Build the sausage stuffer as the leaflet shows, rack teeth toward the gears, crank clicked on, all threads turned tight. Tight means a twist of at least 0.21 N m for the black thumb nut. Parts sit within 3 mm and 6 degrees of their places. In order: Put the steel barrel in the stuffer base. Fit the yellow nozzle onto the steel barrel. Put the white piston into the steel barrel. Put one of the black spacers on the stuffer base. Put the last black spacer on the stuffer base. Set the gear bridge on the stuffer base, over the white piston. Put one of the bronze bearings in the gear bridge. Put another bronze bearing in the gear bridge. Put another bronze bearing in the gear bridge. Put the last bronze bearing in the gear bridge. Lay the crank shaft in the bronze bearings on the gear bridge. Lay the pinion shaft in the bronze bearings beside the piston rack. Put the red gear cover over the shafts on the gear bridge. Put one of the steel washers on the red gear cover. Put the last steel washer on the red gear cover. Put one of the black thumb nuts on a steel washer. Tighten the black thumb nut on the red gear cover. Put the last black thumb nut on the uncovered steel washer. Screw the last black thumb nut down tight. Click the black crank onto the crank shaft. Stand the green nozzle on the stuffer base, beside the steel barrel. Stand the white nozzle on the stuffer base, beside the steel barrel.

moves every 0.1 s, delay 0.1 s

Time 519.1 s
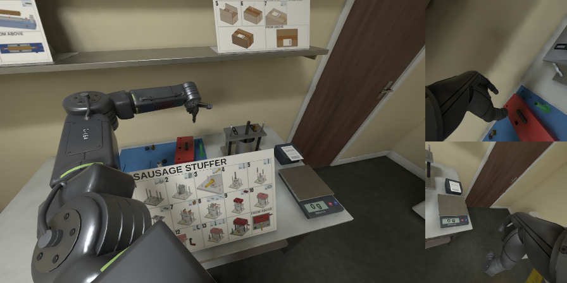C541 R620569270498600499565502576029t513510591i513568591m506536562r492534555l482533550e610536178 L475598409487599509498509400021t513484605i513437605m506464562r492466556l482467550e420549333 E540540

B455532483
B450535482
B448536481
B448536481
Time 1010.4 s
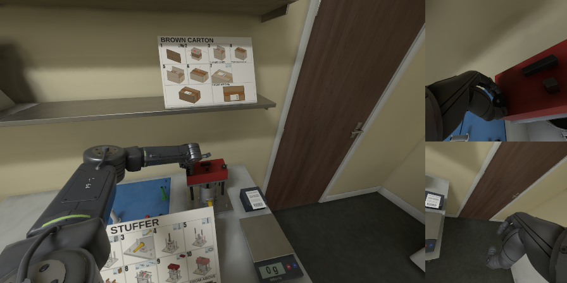C532 R611571291500600500550500587017t514519590i514560591m505537563r491534555l482533550e619540198 L468635397500600500553500415027t512481604i520442605m506441605r492467555l482467550e423568329 E530531

L499500499499553500500t500499500i500501500m499500500
L499500498500567500500t500494499i500503499m500501499
L499499498500570499500t500487497i499506498m500504498r500500498l500500498e471493484
L498499499501567499500t500483495i499508498m500508497l501500498
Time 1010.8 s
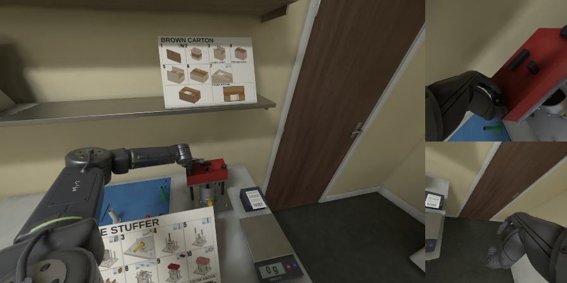C531 R611571291500600500550500587017t514519590i514560591m505537563r491534555l482533550e619540198 L468635397499600498500498400023t514479604i520444605m505442605r492467555l482467550e416568326 E530531

L498498500501562498500r500500497
L498498501502559498500i499510497m499510497l501499498
L498497502502557498500r500500498
L498497502502559498500t499485495r500500498l500500498
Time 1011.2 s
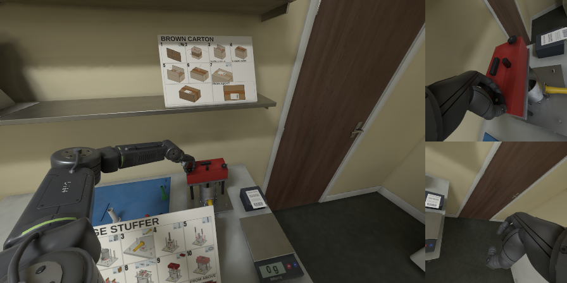C531 R611570291500600500550500587017t514519590i514560591m505537563r491534555l482533550e619540198 L468634396498600498436497423021t515477604i520445605m505443605r492467552l483467547e411566323 E530531

L498497502501564498500t497484495r500500498l500500498
L499497501500563497500
L500497501500546496500m500508497r500500498l500500498
hold
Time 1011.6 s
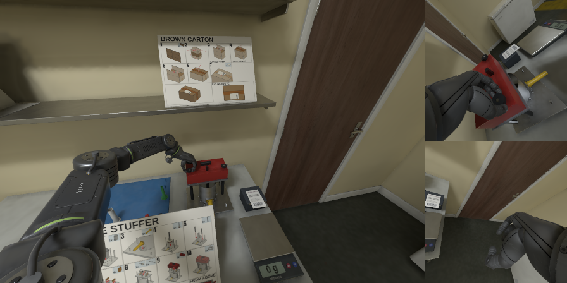C531 R611570291500600500550500587017t514519590i514560591m505537563r491534555l482533550e619540198 L467634397497600499402497480021t516477604i520444605m505444605r492467550l482467545e419571327 E530531

Lt495484495r499499498l500499499
L500497500501503499500
hold
hold
